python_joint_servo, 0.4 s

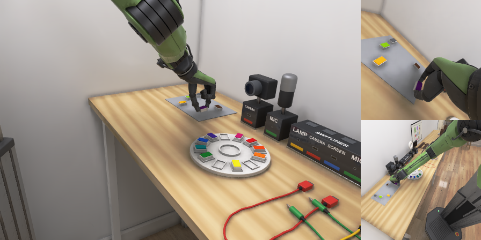R joints -20 46 88 -54 73, 340 -542 894, -4 -14 -99, 60 -79 9, 14, tips 15 25 124, 16 65 126, 6 44 68, -10 40 60. Torso joints 892. Base. Camera -573 -473 1245, 91 1 -41, 2 -100 3
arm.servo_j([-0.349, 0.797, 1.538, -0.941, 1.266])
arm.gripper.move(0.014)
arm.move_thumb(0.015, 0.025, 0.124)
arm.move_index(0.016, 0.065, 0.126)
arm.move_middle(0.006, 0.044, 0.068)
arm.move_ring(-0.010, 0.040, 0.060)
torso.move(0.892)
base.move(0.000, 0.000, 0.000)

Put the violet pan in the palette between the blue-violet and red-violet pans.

arm.servo_j([-0.629, 1.033, 1.606, -0.632, 1.410])
arm.gripper.move(0.000)
arm.move_thumb(0.017, 0.038, 0.120)
arm.move_index(0.018, 0.051, 0.122)
arm.move_middle(0.006, 0.044, 0.064)
arm.move_ring(-0.010, 0.041, 0.057)
